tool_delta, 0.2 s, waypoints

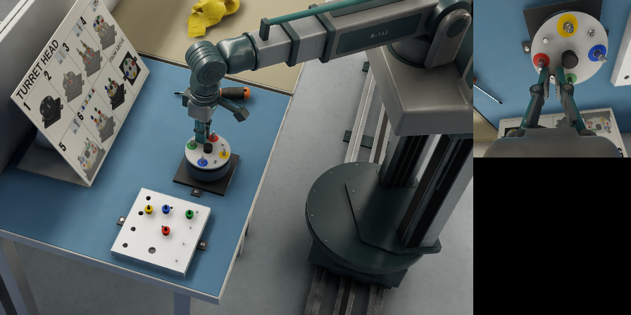R 1 1176 1013, 0 100 0, -39 0 -92, 8. Camera 2065, 5 78 63, 100 -7 0

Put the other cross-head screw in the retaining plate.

R499503501501500577499
